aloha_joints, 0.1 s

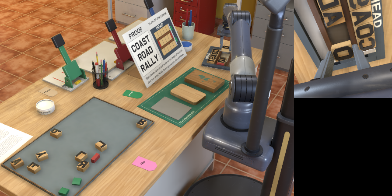R joints 60 70 29 0 81 -163, 387 -574 70, 0 -1 -100, 97 23 0, 41. Torso joints 445. Base. Camera -404 1448 1189, 45 -69 -57, -84 -55 0
[1.052, 1.214, 0.513, -0.001, 1.406, -2.851, 0.37, 0.445, 0.000, 0.000, 0.000]

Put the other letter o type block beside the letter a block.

[1.047, 1.167, 0.615, -0.001, 1.355, -2.849, 0.32, 0.445, 0.000, 0.000, 0.000]
